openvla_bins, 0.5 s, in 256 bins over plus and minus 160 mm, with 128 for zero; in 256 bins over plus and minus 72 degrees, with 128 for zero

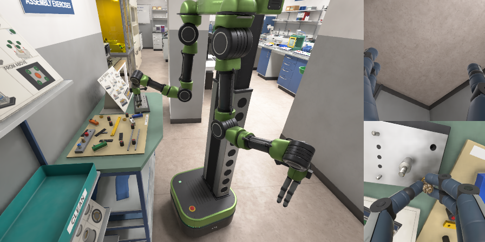R -338 -131 1364, 1 88 48, 50 41 -76, 1, tips 0 -8 145, 12 9 146, -12 10 146. L 442 284 718, 4 88 47, 77 -33 55, 126, tips 0 75 145, 12 -74 147, -12 -74 147. Base. Camera 649, 2 -86 -51

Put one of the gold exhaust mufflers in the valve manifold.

128 137 133 128 128 128 0 128 128 128 128 128 128 128 128 128 129 128 128 128 128 128 255 128 128 128 128 128 128 128 128 128 128 128 128
